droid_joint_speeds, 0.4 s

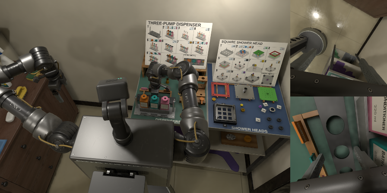R joints 92 -1 -126 68 -57 15 75, 586 -66 880, 0 0 -100, -100 5 0, 76. L joints 149 60 -132 127 -84 28 -113, 380 420 1166, 0 0 -100, 99 16 0, 110. Torso joints 796. Base. Camera -260 -150 2057, 58 11 -81, 11 -99 -6

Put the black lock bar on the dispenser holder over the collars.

[-0.04, -0.01, -0.01, -0.03, 0.02, -0.02, -0.02, 0.30, 0.00, 0.00, 0.00, 0.00, 0.00, 0.00, 0.00, 0.00, 0.000, 0.000, 0.000, 0.000]
